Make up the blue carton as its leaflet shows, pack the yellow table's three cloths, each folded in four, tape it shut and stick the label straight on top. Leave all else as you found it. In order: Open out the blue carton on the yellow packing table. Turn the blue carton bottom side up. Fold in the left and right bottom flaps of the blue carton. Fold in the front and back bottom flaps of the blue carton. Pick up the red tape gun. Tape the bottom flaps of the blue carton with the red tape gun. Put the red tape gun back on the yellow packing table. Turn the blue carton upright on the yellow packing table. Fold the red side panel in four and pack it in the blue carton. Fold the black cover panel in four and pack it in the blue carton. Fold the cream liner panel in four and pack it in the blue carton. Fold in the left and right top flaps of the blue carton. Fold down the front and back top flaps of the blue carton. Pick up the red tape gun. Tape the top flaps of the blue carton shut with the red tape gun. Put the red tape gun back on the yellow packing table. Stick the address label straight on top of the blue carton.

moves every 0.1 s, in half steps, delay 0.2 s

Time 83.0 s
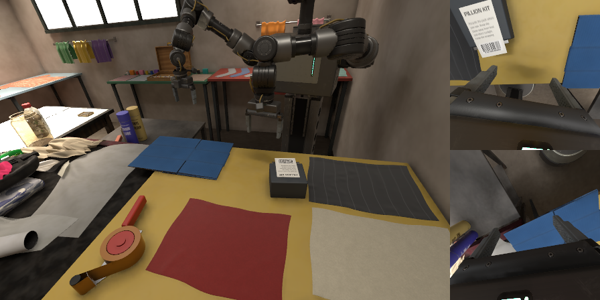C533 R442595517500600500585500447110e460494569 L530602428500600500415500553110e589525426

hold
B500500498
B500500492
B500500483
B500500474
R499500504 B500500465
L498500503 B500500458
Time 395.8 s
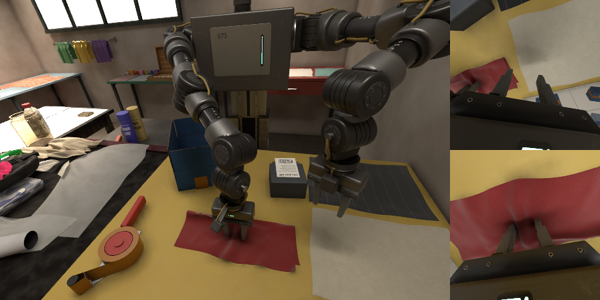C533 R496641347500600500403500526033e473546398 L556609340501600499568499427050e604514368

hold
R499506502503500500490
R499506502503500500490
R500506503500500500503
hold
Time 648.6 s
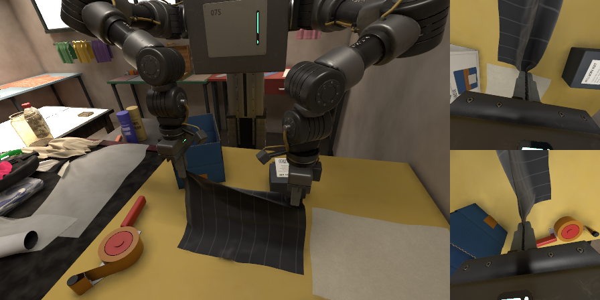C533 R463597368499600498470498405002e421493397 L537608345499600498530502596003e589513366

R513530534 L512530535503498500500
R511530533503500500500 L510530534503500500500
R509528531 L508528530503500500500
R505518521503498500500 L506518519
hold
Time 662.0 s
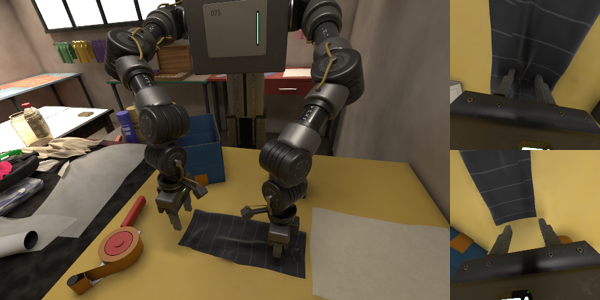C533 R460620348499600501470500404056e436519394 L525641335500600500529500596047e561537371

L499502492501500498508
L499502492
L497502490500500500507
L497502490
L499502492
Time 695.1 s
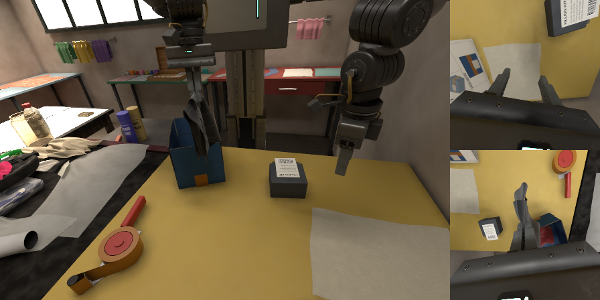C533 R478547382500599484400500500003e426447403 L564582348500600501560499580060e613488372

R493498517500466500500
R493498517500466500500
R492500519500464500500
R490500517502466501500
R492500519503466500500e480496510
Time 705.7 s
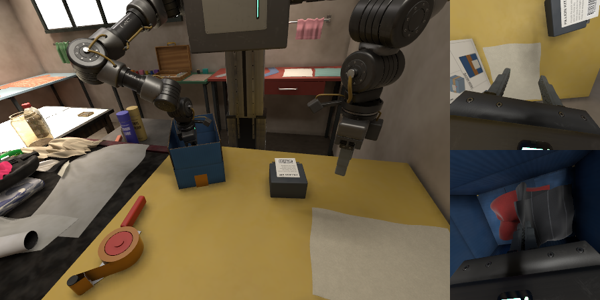C533 R461623436512598515513514402003e399524416 L564582348500600501560499580060e613488372

R496526522509500501500
R498524523509498501500
R498524523507498500500
R498526523507500500500e501524516
R496524522509500501500e495530524
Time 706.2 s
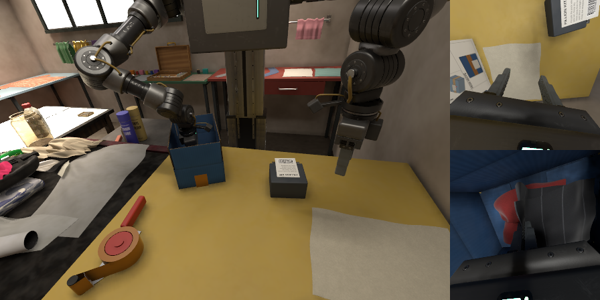C533 R461629441511597522513520403003e401529418 L564582348500600501560499580060e613488372

R498516513
hold
R500500500
hold
hold
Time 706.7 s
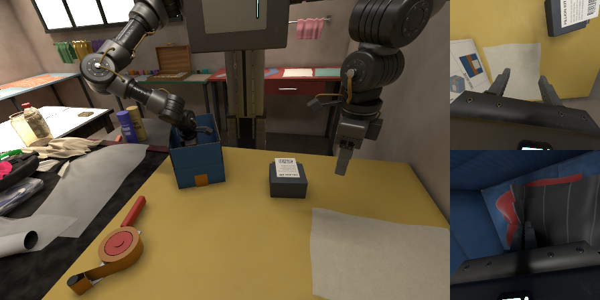C533 R460633444510596525513524404003e401533421 L564582348500600501560499580060e613488372

hold
R500498507500500500522
R499496512500500500540
R498492516500500500540
R497490515500500500540
R499488512498500499536
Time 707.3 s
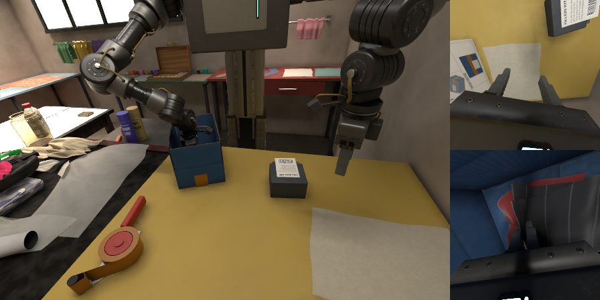C533 R460632446510596525513524404030e400533421 L564582348500600501560499580060e613488372

R498486506496500499500
R500474500493500500500
R501462496491500499500
R503456490490500497500
R501456488488500499500
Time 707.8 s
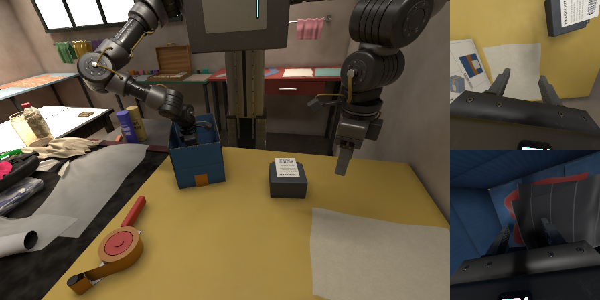C533 R460627447511597522513520403066e397530422 L564582348500600501560499580060e613488372

R502454487488500499500
R502454484490500497500
R503454482490500497500
R503456482490500500500
R503456482490500500500
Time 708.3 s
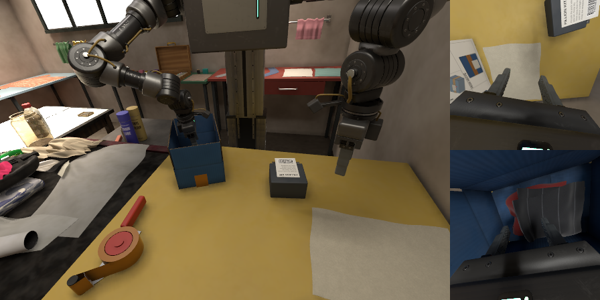C533 R460615444513598512513510401066e395524419 L564582348500600501560499580060e613488372

R503456482491500499500
R502454480491500499500
R501458481491500499500
R501474488
R500490497
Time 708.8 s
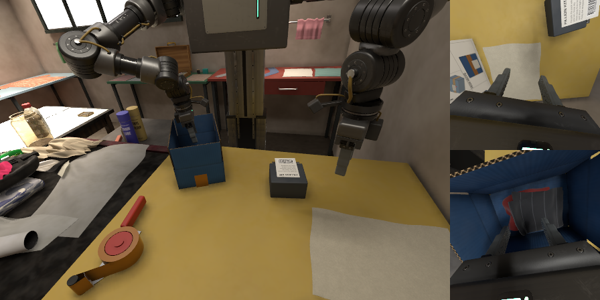C533 R461604439514599503513501401066e396515414 L564582348500600501560499580060e613488372

hold
hold
hold
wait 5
R495512494498500506500
R487522488498500513500
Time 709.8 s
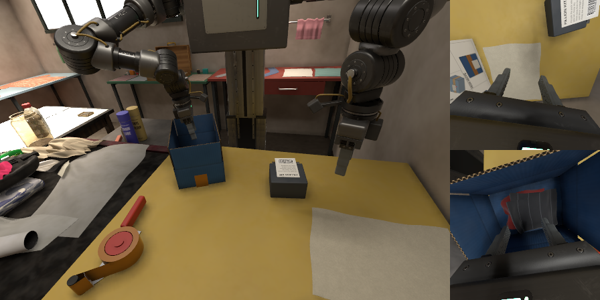C533 R461602438514599502513500401066e396514414 L564582348500600501560499580060e613488372

R483530483498500516500e532504479
R481530482500500514500e528504485
R483530483498500513500
R480528486497500515500
R482528484497500515500
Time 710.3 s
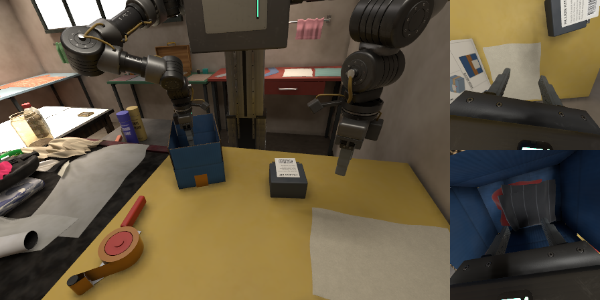C533 R457609434503600500513500401066e403516410 L564582348500600501560499580060e613488372

R482528484498500516500
R483528486498500516500 L500500500
R487528488498500513500
R490528490499500509500
R493530495
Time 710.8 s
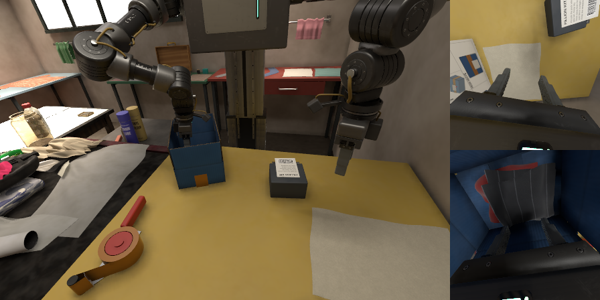C533 R453616430490599499513500401066e410520408 L564582348500600501560499580060e613488372

R497530498
R497530500
R500528503
R500524507
R499518512
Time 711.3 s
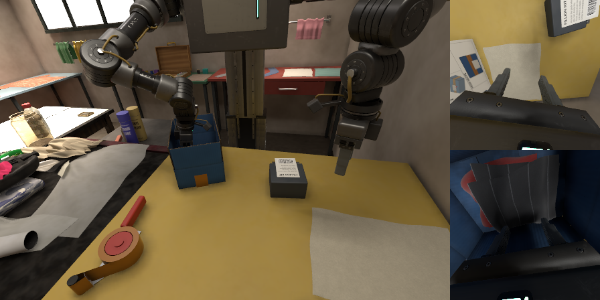C533 R452624430488599498513500401066e410525410 L563582348500600501560499580060e613488372

R497514518e491520516
R496510522e488524521
R497506525e486524522
R498506523
R499508522
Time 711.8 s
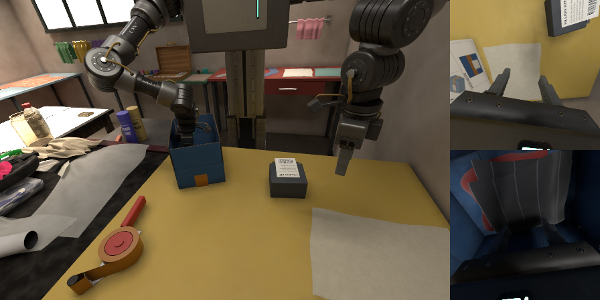C533 R451627434488599498513500401066e408530414 L564582348500600501560499580060e613488372

R498512520
R498514520
R496518519
R496520519
R498514513
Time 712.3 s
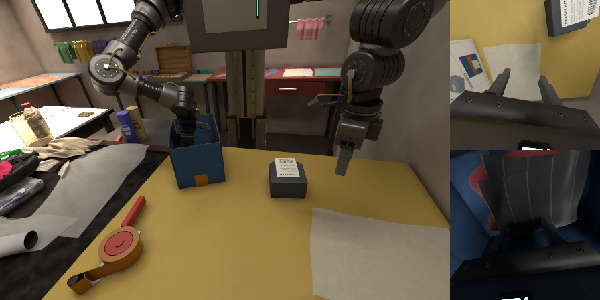C533 R451630439488599498513500401066e408534417 L564582348500600501560499580060e613488372

hold
hold
hold
hold
R500480497
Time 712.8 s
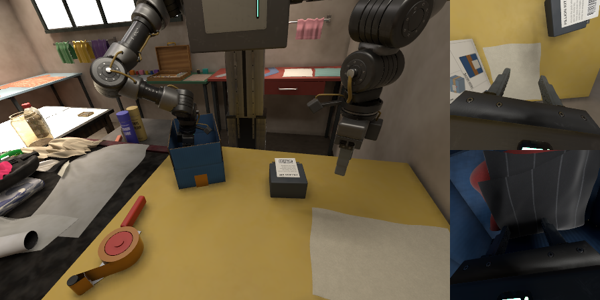C533 R450632441488599498513500401066e407536419 L564582348500600501560499580060e613488372

R500460497
R501448496
R501450496
R507452493501500496500
R516452492501500491500
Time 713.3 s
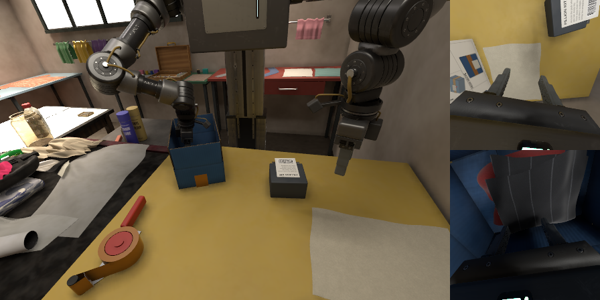C533 R450623440488599498513500401066e408530415 L564582348500600501560499580060e613488372

R519452491503500490500
R517452493503500490500
R519450491501500488500
R519450491501500488500
R519452491503500490500
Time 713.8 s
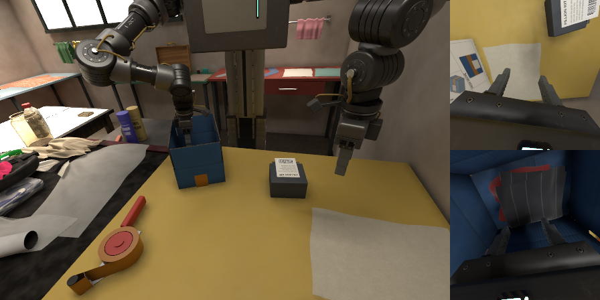C533 R455610438497600499513500401066e406522411 L564582348500600501560499580060e613488372

R517456493501500491500
R512472497
R506490499500500497500
hold
hold
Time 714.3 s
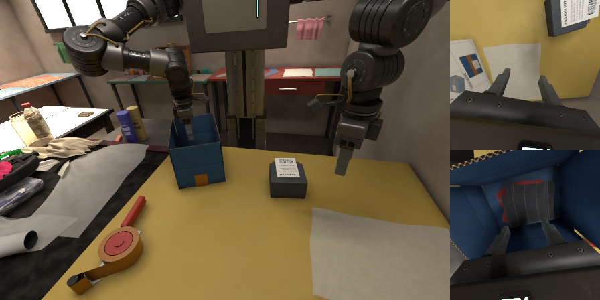C533 R458602437503600500514500401066e404515409 L564582348500600501560499580060e613488372

hold
hold
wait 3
R504474491500500500490e521452471 L498508496498496499515
R508448481e531418456 L496518492497494500500
R513432475e529412459 L495524489499492502500
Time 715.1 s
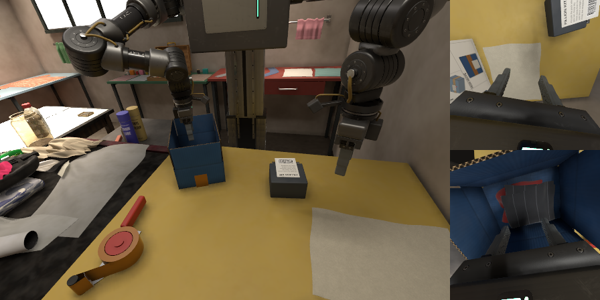C533 R458602437504600500513500401066e405513407 L564582348500600501560499580060e612488372

R513434475e519422474 L498524489499490502500
R510438473 L495524489500490500500
R503442468500500500496 L494524488498490499515
R498448459502504501500 L493526490498490499500
R492454445500508503500 L494528488500490500500
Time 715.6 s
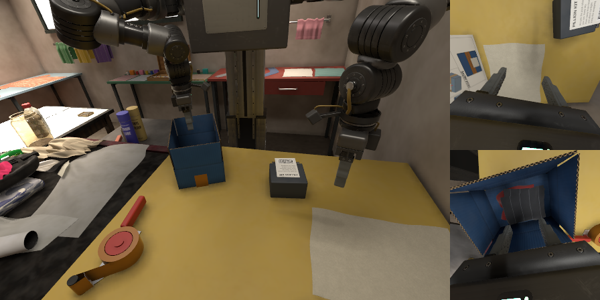C533 R461585430504600500513499401052e410492401 L563588345500600500553500585082e610492371

R487460436500510503500 L494530484500490500500
R484462430500512503500 L496532485500488500500
R482466428500512503500 L493532485499488502500
R480472432499512504500 L493530485499488502500
R479478433499512502500e485472514 L495528487500490500500
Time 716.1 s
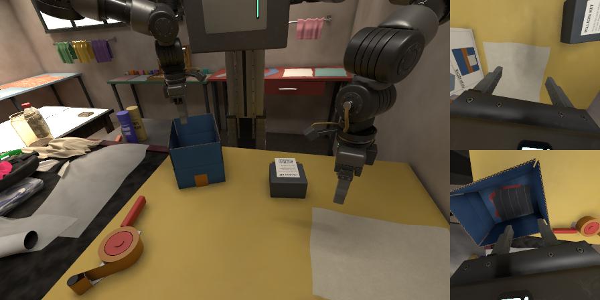C533 R458574415501600500505500400052e403478404 L561596342500600500545500589090e606498370

R478484435499512502500e481478513 L494526488498492499500
R475492438500512500500e485488511 L494524488498492499500
R474496437500512500500 L495522487500492500500
R473498439500512500500 L495524489500492500500
R474498440498512499500 L497526490500492500500
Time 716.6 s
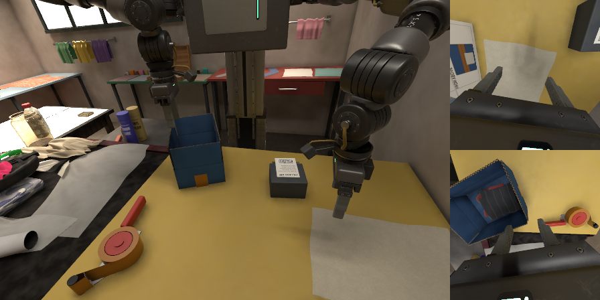C533 R453570398500600500495500400052e399473407 L560602338500600499537500593090e601502370

R475496438497512500500 L495522487499490502500
R476496441499512502500 L494522488499492502500
R484498464
R493498485 L500504497500498500500
hold
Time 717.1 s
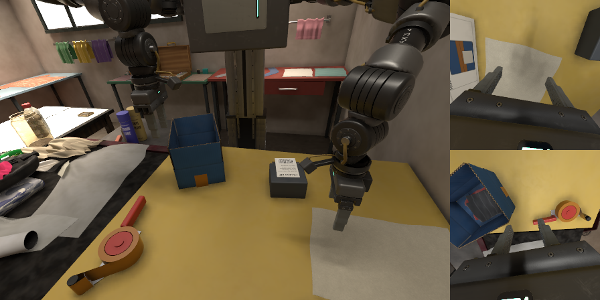C533 R446569383500600500484500401052e398473408 L558609335500600500530500595090e597507370

hold
R500500503 L502500501
hold
hold
hold
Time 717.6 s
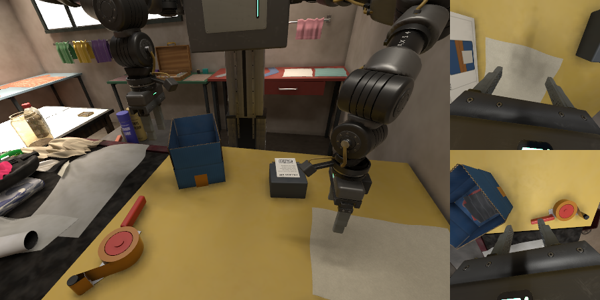C533 R446569382500600500484500401052e398473408 L558609335500600500530500595090e597507370

L500500500
hold
L500500500
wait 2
R500504500e499502502 L500504500e498502499
R500516500e499514502 L500516500e498514499
R500532500e499530502 L500532500e498530499
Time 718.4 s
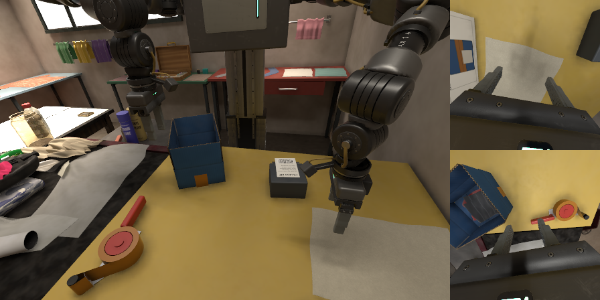C533 R446569382500600500484500401052e398474408 L558609335500600500530500595090e597507370

R500548500e500544500 L500548500e497546500
R500554500e500550500 L500554500e497550500
R500550500e500550500 L500550500e497550500
R500542500e499544502 L500542500e500544500
R500540500e499542502 L499540502e500542500
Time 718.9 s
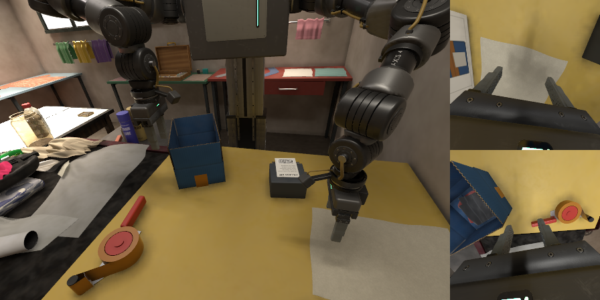C533 R446580382500600500484500401052e398484407 L559620335500600500530500596090e596518370

R500540500e499540502 L500540503e500542500
R500530500e499532502 L500532500e503534500
R500516500 Le504520498
hold
hold
